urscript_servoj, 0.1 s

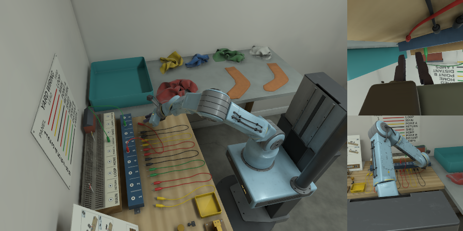R joints -12 47 -58 119 122 51 49, 584 -276 54, 75 -33 -58, 40 92 -1, 20. Torso joints 449. Base. Camera 620 565 865, -15 -71 -69, -98 20 0
servoj([-0.2169, 0.8127, -1.0205, 2.0828, 2.1258, 0.8966, 0.8618])
rq_move(183)
set_torso([0.449])
set_base([0.000, 0.000, 0.0000])

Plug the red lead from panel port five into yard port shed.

servoj([-0.1835, 0.8796, -0.9875, 2.0255, 2.1562, 0.9110, 0.8745])
